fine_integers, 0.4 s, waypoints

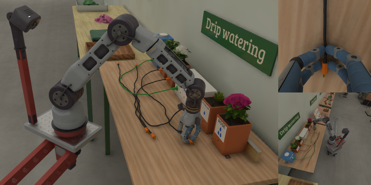R 492 -546 16, 2 4 -100, 89 -46 0, 0, tips 19 -5 148, 18 9 148, -18 13 146, -18 -13 146. Base. Camera -491 -859 777, 76 45 -47, 52 -85 4
49169,-54582,1557,-26707,-16155,-557,0,1851,-534,14786,1842,899,14802,-1842,1287,14606,-1842,-1278,14552,0,0,0

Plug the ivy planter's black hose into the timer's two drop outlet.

49187,-54482,1935,-26687,-16148,-541,0,1851,2903,12406,1842,-3689,11211,-1842,-2858,11737,-1842,2792,11784,-3,-1,1
